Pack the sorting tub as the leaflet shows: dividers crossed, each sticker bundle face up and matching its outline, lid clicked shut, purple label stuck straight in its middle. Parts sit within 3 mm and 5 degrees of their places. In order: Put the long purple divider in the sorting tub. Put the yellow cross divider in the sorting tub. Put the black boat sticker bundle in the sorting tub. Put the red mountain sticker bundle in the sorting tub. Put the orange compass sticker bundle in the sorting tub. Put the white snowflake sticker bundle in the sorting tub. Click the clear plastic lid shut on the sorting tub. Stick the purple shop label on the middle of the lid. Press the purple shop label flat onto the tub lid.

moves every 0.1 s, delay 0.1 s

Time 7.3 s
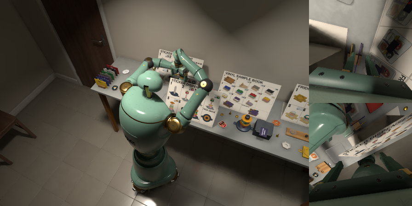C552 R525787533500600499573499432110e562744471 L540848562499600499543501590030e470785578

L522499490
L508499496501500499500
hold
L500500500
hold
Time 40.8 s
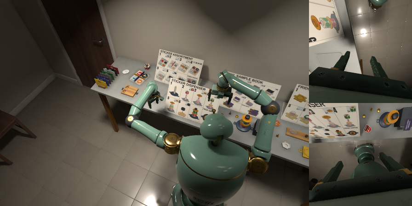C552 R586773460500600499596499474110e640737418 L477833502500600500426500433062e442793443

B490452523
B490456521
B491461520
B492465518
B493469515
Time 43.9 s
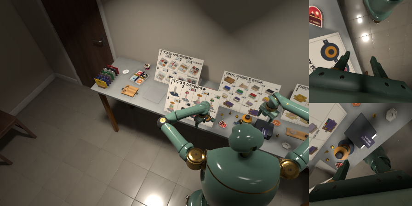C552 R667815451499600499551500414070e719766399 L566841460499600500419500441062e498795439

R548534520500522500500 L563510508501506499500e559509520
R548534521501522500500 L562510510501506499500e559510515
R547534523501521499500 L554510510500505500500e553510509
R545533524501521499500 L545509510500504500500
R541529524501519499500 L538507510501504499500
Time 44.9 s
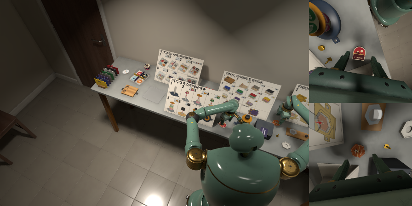C552 R713849473500600499481499402070e723785401 L613849469500600500411499455062e544802450

hold
hold
hold
hold
hold
R499498500
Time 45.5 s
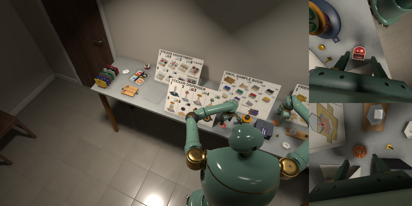C552 R713849473500600500482500402070e723785401 L612849469500600500411500455062e543802450

hold
hold
hold
R501512500500498500500 L502512498500497500500
R502525500500496500500 L504524497500495500500
R502528500500497500500 L503527497501496500500e502521496
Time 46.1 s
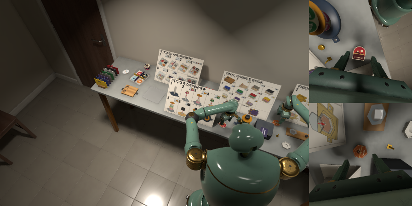C552 R713851474500600500483500401070e723786401 L613851468500600500411500454062e544803450

R502524499500498500500 L502524498501497500500
R501520499 L501521498
R500517500 L500518499
R500510500 L500510500
hold
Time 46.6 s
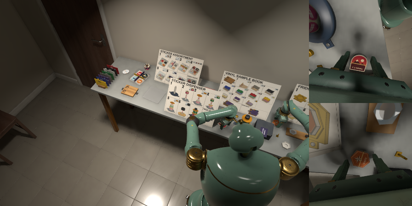C552 R714864474500600499487499401070e722792403 L614864468499600500414500449062e545812448

hold
R499499499501500500475 L499499499500500499474
hold
R500499500
hold
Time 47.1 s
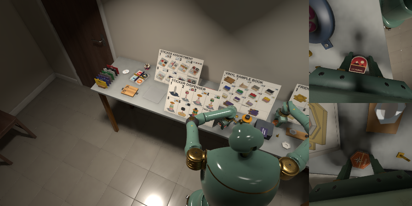C552 R713865473500600500487500401052e722792402 L614865468500600500414500449044e544813448

hold
hold
R500499499500500500490
hold
hold
R500499499
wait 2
R500485499 L500486499
R499469499 L499472498500501500500
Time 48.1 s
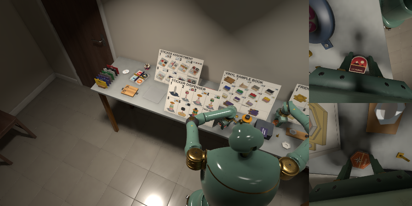C552 R714863473500600500487500401051e723791402 L614863468500600500414500449044e544811448

R495455496 L492462492500506501500
R489447493 L482460483500513501500
R481442489 L470468472499523501500e468485502
R475442486 L461478463498531501500e460495499
R472442484499499500500 L456483459498535501500e457496496
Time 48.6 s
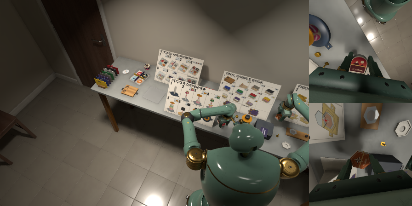C552 R708837470500600501486501401051e724781398 L604846458501600501403501474044e536802450

R470443484 L454484461499536502500e457495494
R468444482 L452485468499536502500e457496491
R465447481 L449486476498536502500e455498486
R462449480 L446486485498537502500e452500481
R459451478 L445488493499537502500e449498476
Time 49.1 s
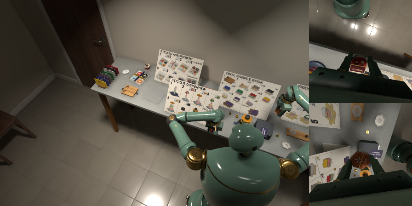C552 R689804460500600501487501401051e721764395 L575837441501600500412501547044e505801443

R458456477 L446490501499535502500e449492472
R459461478 L449491507499532502500e454491469
R468472482 L459494509499525502500
R478482488 L472496508500517501500
R489491494 L486498505500509501500
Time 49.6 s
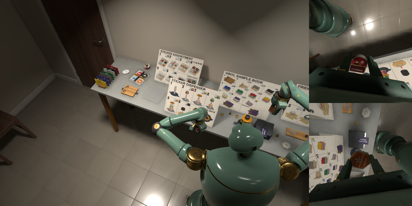C552 R671787450500600501487501401051e716754395 L553833443501600500445501584044e487799430

hold
hold
hold
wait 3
R499500500
hold
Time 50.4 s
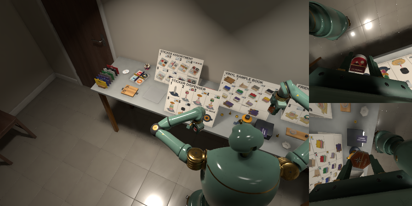C552 R670785449500600500487500401051e715753395 L551833444500600500450500586044e484799428

hold
hold
hold
B501502500
B502506499
B504511498
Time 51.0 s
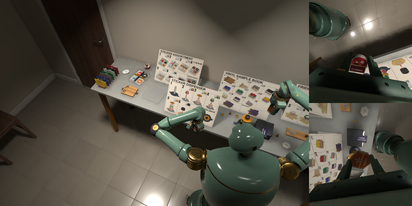C552 R669786450500600500487500401051e714753396 L550833444500600500450500586044e483799428

R499499500 B506516497
B508520496
B509524495
B511528495
B513532494
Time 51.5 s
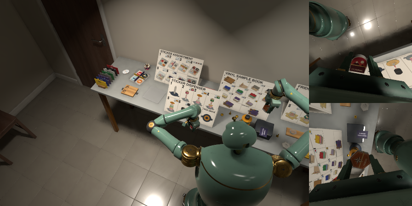C552 R662786454500600500486500401051e706753399 L543833450500600500451500587044e476799434

B514537493
B515540493
B517544492
B519548491
B520551491
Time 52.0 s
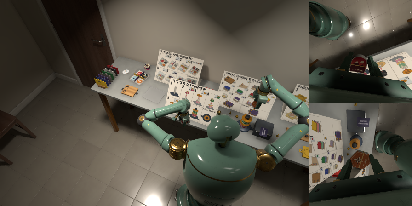C552 R645785463500600501483500401051e688753407 L526833462500600500453500588044e459799448

B521554490
B522556489
B523559489
B524561489
B525564488
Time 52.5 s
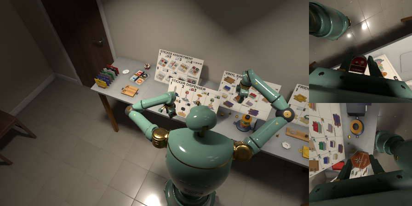C552 R622786477500600500479500402051e663753419 L503833481500600500456500590044e435799470

B526565488
B527567488
B526567488
B526567488
B527568487
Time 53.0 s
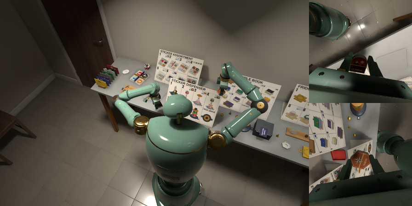C552 R594786495500600500475500403051e632753436 L476833505500600499461500592044e408799497

B527569487
B527569487
B527569487
B527568488
B527567488
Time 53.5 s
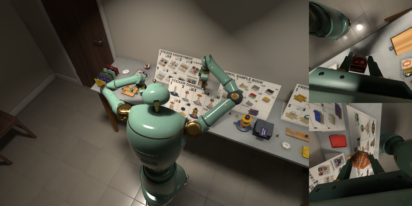C552 R566786516500600500470500405051e602753454 L448833531500600500465500594044e380799526

B526565488
B525563488
B524561489
B523559489
B522557489
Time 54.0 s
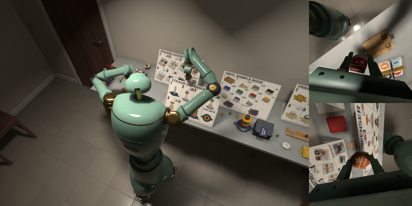C552 R539786538500600500465500406051e569753477 L422833559500600500470500595044e351799561

B521555490
B520552491
B519549491
B518545491
B517542492
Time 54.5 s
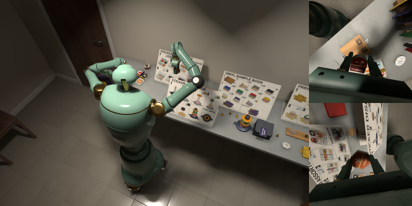C552 R521786554500600500462500407051e551753490 L405833579500600499473500596044e336799580

B515538493
L500499499 B513534494
B511530495
B510525495
B508521496
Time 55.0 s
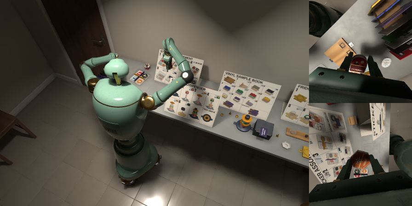C552 R507786567500600500459500409051e534753503 L391833596500600500476500597044e322799600

B506517497
B505512498
B503508499
hold
hold
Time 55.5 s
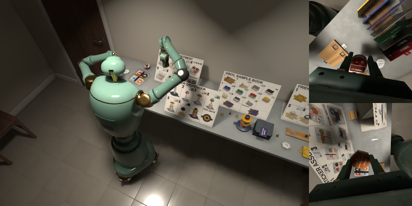C552 R502786572500600500459500409051e530753507 L387833601500600500477500597044e318799605

hold
hold
hold
hold
hold
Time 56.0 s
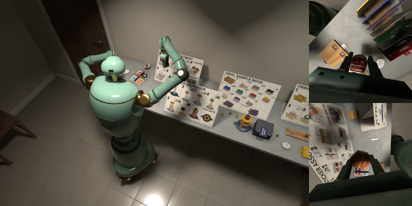C552 R502786572500600500459500409051e530753507 L387833601500600500477500597044e318799605

hold
L501500500500502500500
L504500502500505500500
L507501504500508500500e506499503
L510502505500511500500e508498504
L513502506500515500500e511499506
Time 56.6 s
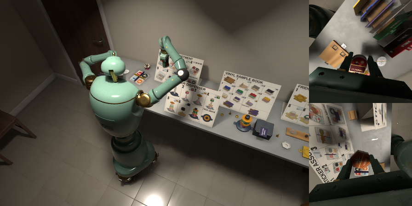C552 R502786572500600500459500409051e530753507 L389833603500600499486501599044e320799606

L515503509500518500500e513500506
L518504510500520500500e515500506
L520504510500523499500e517499506
L521506511500526499500e518499507
L523507513500527500500e520499507
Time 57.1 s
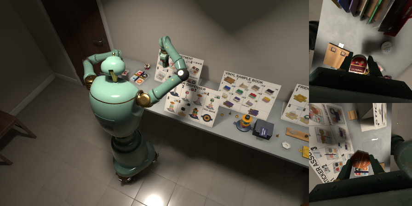C552 R502786572500600500459500409051e530753507 L399836608500600498524502597044e328799609

L525507513500529500500e522499506
L526507513500531499500e523498505
L526509514500531499500e523499505
L526510515501532500500e524498505
L525511515501532500490e524498504
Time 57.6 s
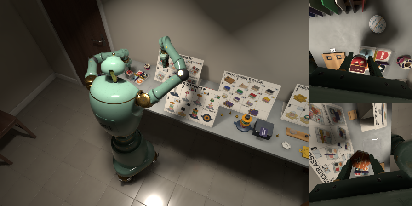C552 R502786572500600500459500409051e530753507 L413841616500600497573502568044e341798613

L525510515500532500500e523498502
L524510515500532499500e522499501
L522510515501531499500e521498501
L520510515501530500500e521497501
L519508514501529500500e520497500
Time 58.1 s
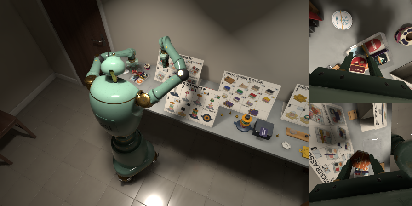C552 R502786572500600500459500409051e530753507 L426847624499600498599501514044e354797614

L518507513501528500500e519498499
L516506512501525499500e518498499
L514506512500523499500e516498498
L512505511500521500500e514498498
L510503510501518500500e512499498
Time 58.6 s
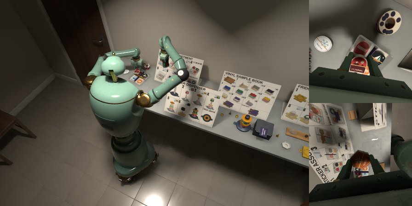C552 R502785572500600500459500409051e530753507 L435851632499600499594500466044e365795614

L509503509501516500500e510499498
L507502507500513499500e509499499
L505501505500510499500e506499499
L503500503501507500500
L501500501
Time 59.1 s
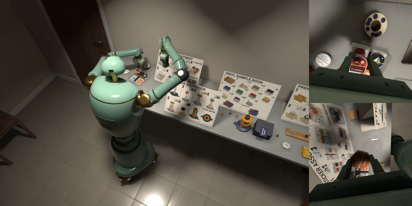C552 R502785572500600500459500409051e530753507 L439853636500600500582500443044e370795613

L500500500500501500500
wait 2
L500499499
hold
L500501500
L500503501500501500500
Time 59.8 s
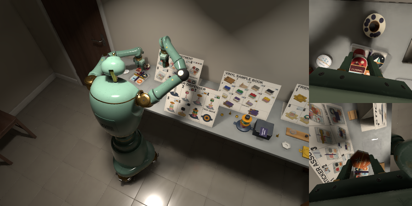C552 R502786572500600500459500409051e530753507 L439853636500600500581500442044e371795613

L500504501
L500504501500501500500
L500504501
L500504500
L500505500
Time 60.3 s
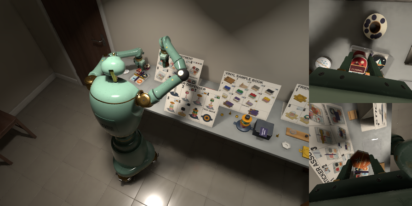C552 R502786572500600500459500409051e530753507 L439856637500600500580500441044e372796613

L500505499
L500504499
L500504499
L500504500
L500504500
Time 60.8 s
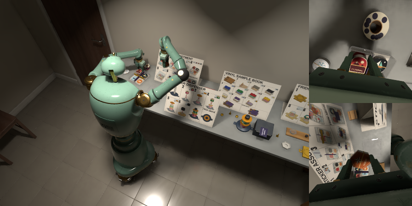C552 R502786572500600500459500409051e530753507 L440859637500600500580500441044e372798613

L500504500
L499505499
L499505499
L500504500
L500504500
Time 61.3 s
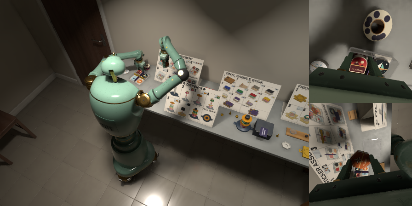C552 R502786572500600500459500409051e530753507 L439862637500600500580500441044e372800612

L500504499
L499504499
L499504500
hold
L500500500
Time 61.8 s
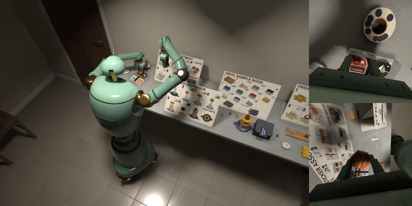C552 R502786572500600500459500409051e530753507 L439864637500600500581500441043e372801612

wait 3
L499499499
L499499498
L499500498
hold
hold
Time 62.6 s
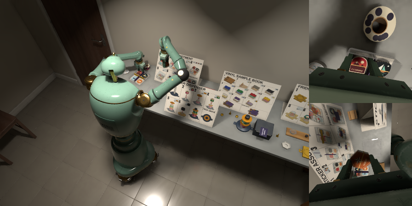C552 R502786572500600500459500409051e530753507 L439864637500600500580500441043e372801612

hold
L500500500500501500510
L500500500500501500504
hold
hold
L500497500
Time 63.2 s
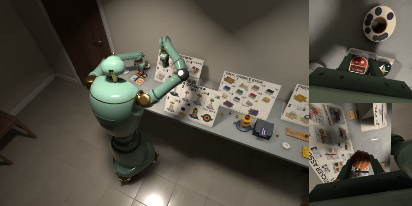C552 R502786572500600500459500409051e530753507 L439864637500600500580500440047e372802612

L501493502
L502486502
L501480501
L497476500501496500500
L492473500500490500500
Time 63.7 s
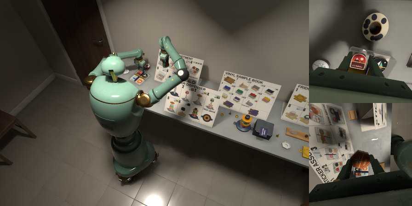C552 R502786572500600500459500409051e530753507 L440858637500600500580500440047e372799612

L486475500500482499530
L478484501500472499500e478481505
L473491501500467499500
L472494501500465499500
L472496501500464500500
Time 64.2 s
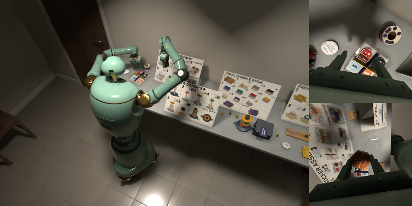C552 R502786572500600500459500409051e530753507 L429848638501600501598499482077e362789614

L472498501499465500500
L473499501500466499500
L473500501500465499500
L472501501500465500500
L472502501500465500500
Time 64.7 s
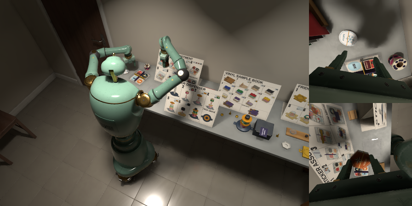C552 R502786572500600500459500409051e530753507 L414848639501600500588499548077e348785614

L474503501500467500500
L477503501500470500500e483493496
L481502501500475500500e485494496
L484502500500480499500e488496497
L489502500500487500500
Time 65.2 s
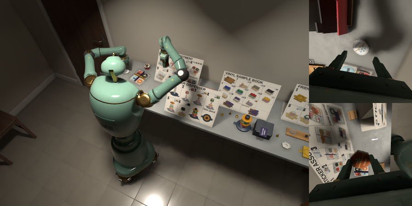C552 R502786572500600500459500409051e530753507 L401849639500600501545499589077e335781611

hold
hold
hold
L501511501499502500500
L501522502499505500500
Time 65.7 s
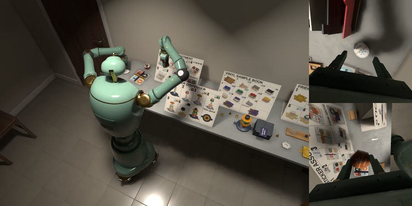C552 R502786572500600500459500409051e530753507 L400850639500600500541500591077e335781611

L501525502
L501522501500503499500
L501519500
L500516499
L500509499
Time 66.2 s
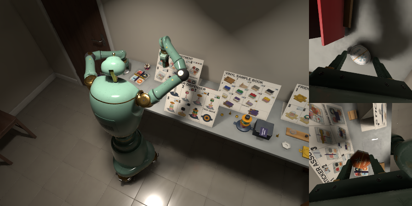C552 R502786572500600500459500409051e530753507 L401863640500600499546501589077e337788612

hold
hold
L500499499500500500479
hold
hold
